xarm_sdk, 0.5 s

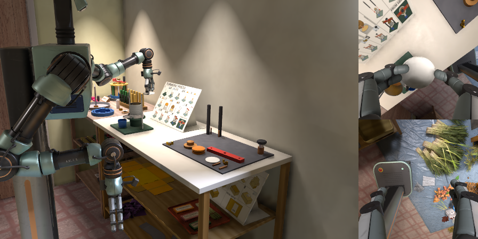R 185 -261 825, 0 -6 -100, 1 -100 6, 126, tips 0 -75 146, 12 74 147, -12 74 147. L 457 646 1079, 6 -4 -100, -39 -92 2, 53, tips 0 39 135, 12 -24 129, -12 -39 133. Base. Camera 158 -1209 1426, 25 93 -27, 97 -25 1
right.set_servo_cartesian([185.1, -260.5, 825.0, 176.5, -0.1, 0.6])
right.set_gripper_position(850)
right.move_thumb(0.0, -74.9, 145.6)
right.move_index(11.5, 73.7, 146.7)
right.move_middle(-11.5, 73.7, 146.7)
left.set_servo_cartesian([457.4, 645.7, 1079.0, 179.1, -4.4, -22.9])
left.set_gripper_position(358)
left.move_thumb(0.0, 38.9, 134.9)
left.move_index(11.5, -24.0, 129.1)
left.move_middle(-11.5, -38.5, 132.8)
base.move(0.0, 0.0, 0.0)

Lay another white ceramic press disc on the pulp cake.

right.move_index(11.5, 73.6, 146.8)
right.move_middle(-11.5, 73.6, 146.8)
left.set_servo_cartesian([404.2, 747.7, 1078.6, 178.6, -4.4, -20.5])
left.set_gripper_position(261)
left.move_thumb(0.0, 27.9, 131.4)
left.move_index(11.5, -23.9, 129.2)
left.move_middle(-11.5, -24.0, 128.9)
